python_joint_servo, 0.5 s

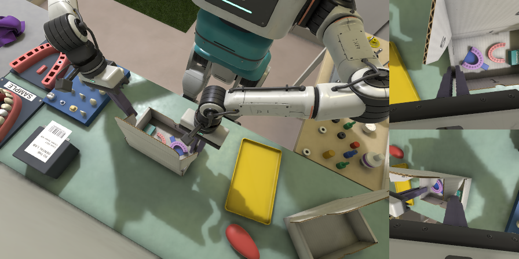R joints 97 43 -95 90 -67 71 -135, 509 -121 963, 1 43 -90, -2 -90 -43, 0. L joints 104 24 -115 100 92 -67 74, 478 89 866, 14 0 -99, -1 -100 0, 8. Torso joints 339. Camera 705 143 1541, -39 -13 -91, -49 87 9
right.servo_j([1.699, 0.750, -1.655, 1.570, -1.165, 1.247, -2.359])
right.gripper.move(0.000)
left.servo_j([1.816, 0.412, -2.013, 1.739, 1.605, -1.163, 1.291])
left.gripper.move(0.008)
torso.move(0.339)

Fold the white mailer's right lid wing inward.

right.servo_j([1.704, 0.745, -1.644, 1.567, -1.170, 1.270, -2.348])
left.servo_j([1.802, 0.413, -2.023, 1.740, 1.591, -1.147, 1.288])
left.gripper.move(0.000)
